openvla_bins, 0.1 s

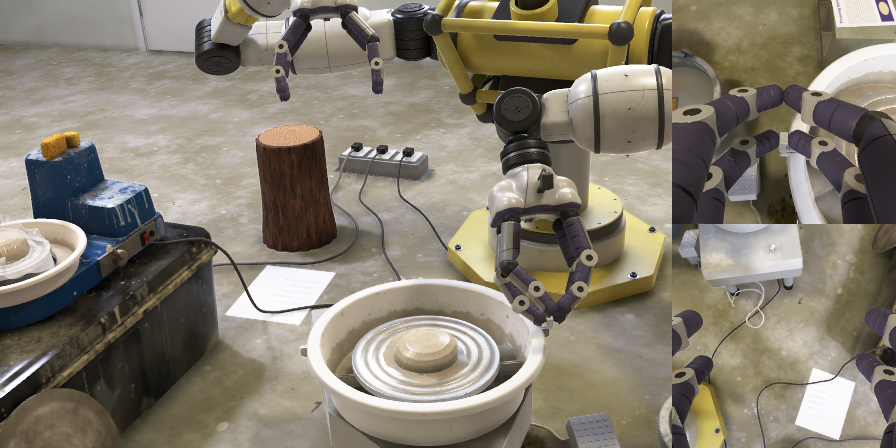R -13 -302 1854, 7 99 -10, -100 7 4, 180, tips 29 -103 234, 29 102 235, -29 102 235, -29 -102 235. L 349 134 1385, 9 94 -32, -100 9 -1, 0, tips 30 11 234, 29 -12 234, -29 -17 235, -29 17 235. Camera 1189, -8 -90 -44

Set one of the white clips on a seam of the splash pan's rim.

128 128 128 128 128 128 228 128 128 128 128 128 128 128 128 128 128 128 128 128 129 129 128 128 128 0 128 128 128 128 128 128 128 128 128 128 128 128
